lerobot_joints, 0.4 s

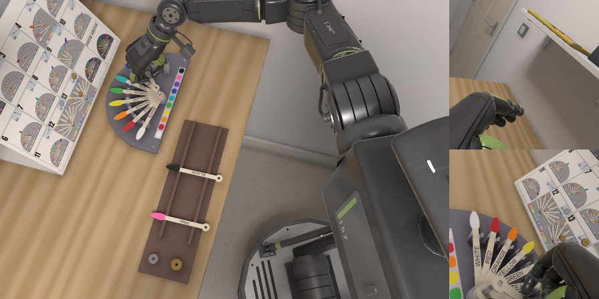R joints -14 69 11 80 94 -54 -41, 404 -558 61, -1 0 -100, 95 31 -1, 0, tips 18 35 106, 19 56 108, 6 45 63, -10 43 56, -22 42 51. L joints 62 41 -43 139 22 -98 136, 492 130 412, 70 -62 -35, -65 -76 3, 96, tips 15 12 123, 21 -106 124, 4 -106 125, -13 -107 122, -28 -104 102. Torso joints 472. Base. Camera 309 59 1035, -6 -37 -93, -98 18 -1
{"right_j1.pos": -13.9, "right_j2.pos": 69.3, "right_j3.pos": 11.3, "right_j4.pos": 79.8, "right_j5.pos": 94.0, "right_j6.pos": -53.6, "right_j7.pos": -40.8, "right_grip.pos": 0, "right_thumb_x.pos": 17.5, "right_thumb_y.pos": 35.1, "right_thumb_z.pos": 106.4, "right_index_x.pos": 18.6, "right_index_y.pos": 55.7, "right_index_z.pos": 108.1, "right_middle_x.pos": 6.2, "right_middle_y.pos": 45.0, "right_middle_z.pos": 62.9, "right_ring_x.pos": -10.0, "right_ring_y.pos": 43.5, "right_ring_z.pos": 55.7, "right_little_x.pos": -21.9, "right_little_y.pos": 41.6, "right_little_z.pos": 50.6, "left_j1.pos": 61.8, "left_j2.pos": 41.3, "left_j3.pos": -42.7, "left_j4.pos": 139.1, "left_j5.pos": 21.8, "left_j6.pos": -98.4, "left_j7.pos": 136.4, "left_grip.pos": 100, "left_thumb_x.pos": 15.0, "left_thumb_y.pos": 12.0, "left_thumb_z.pos": 123.1, "left_index_x.pos": 21.1, "left_index_y.pos": -105.6, "left_index_z.pos": 124.2, "left_middle_x.pos": 4.0, "left_middle_y.pos": -106.2, "left_middle_z.pos": 125.3, "left_ring_x.pos": -12.6, "left_ring_y.pos": -106.9, "left_ring_z.pos": 121.5, "left_little_x.pos": -28.1, "left_little_y.pos": -104.4, "left_little_z.pos": 102.2, "t1.pos": 471.6, "forward.pos": 0.0, "left.pos": 0.0, "turn_left.pos": 0.0}

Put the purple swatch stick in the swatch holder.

{"right_j1.pos": -15.1, "right_j2.pos": 68.4, "right_j3.pos": 12.1, "right_j4.pos": 80.0, "right_j5.pos": 94.5, "right_j6.pos": -53.8, "right_j7.pos": -43.1, "right_grip.pos": 0, "right_thumb_x.pos": 18.5, "right_thumb_y.pos": 43.0, "right_thumb_z.pos": 102.1, "right_index_x.pos": 19.7, "right_index_y.pos": 48.6, "right_index_z.pos": 104.2, "right_middle_x.pos": 6.2, "right_middle_y.pos": 44.3, "right_middle_z.pos": 62.6, "right_ring_x.pos": -10.1, "right_ring_y.pos": 43.7, "right_ring_z.pos": 55.6, "right_little_x.pos": -21.1, "right_little_y.pos": 40.8, "right_little_z.pos": 51.3, "left_j1.pos": 61.8, "left_j2.pos": 41.3, "left_j3.pos": -42.7, "left_j4.pos": 139.1, "left_j5.pos": 21.8, "left_j6.pos": -98.4, "left_j7.pos": 136.4, "left_grip.pos": 100, "left_thumb_x.pos": 15.0, "left_thumb_y.pos": 12.0, "left_thumb_z.pos": 123.1, "left_index_x.pos": 21.1, "left_index_y.pos": -105.6, "left_index_z.pos": 124.2, "left_middle_x.pos": 4.0, "left_middle_y.pos": -106.2, "left_middle_z.pos": 125.3, "left_ring_x.pos": -12.6, "left_ring_y.pos": -106.9, "left_ring_z.pos": 121.5, "left_little_x.pos": -28.2, "left_little_y.pos": -104.4, "left_little_z.pos": 102.2, "t1.pos": 471.6, "forward.pos": 0.0, "left.pos": 0.1, "turn_left.pos": 0.0}
